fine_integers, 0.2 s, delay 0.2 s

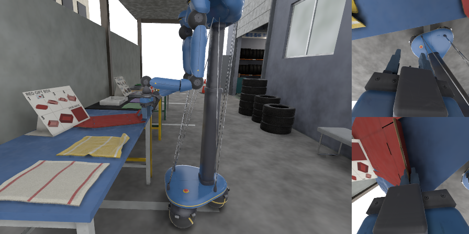R 459 -143 826, 64 20 -74, -71 -23 -67, 7. L 384 199 912, 0 1 -100, -47 -88 0, 50. Base. Camera 332 1422 1232, -11 -96 -26, -99 11 3
45934,-14323,82557,-20185,14659,-5652,658,38370,19887,91174,-30427,7621,44,5044,0,0,0

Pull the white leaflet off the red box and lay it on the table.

46216,-14202,82914,-21017,15250,-4975,0,38390,19890,91163,-30428,7622,48,5044,24,10,1
